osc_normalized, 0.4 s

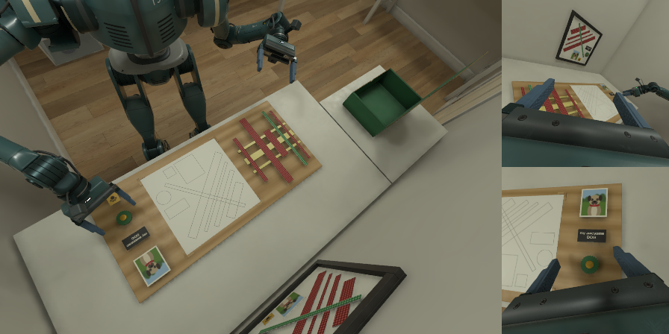R 553 -243 94, 49 28 -82, 49 -87 0, 99. L 315 357 241, 89 -45 -7, -42 -87 26, 110. Base. Camera 754 -11 802, -27 26 -93, 39 91 15

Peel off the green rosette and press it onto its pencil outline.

[-0.018, -0.015, -0.273, -0.013, 0.003, 0.000, 0.01, 0.000, 0.000, 0.000, 0.000, 0.000, 0.000, -1.00, 0.000, 0.000, 0.000]
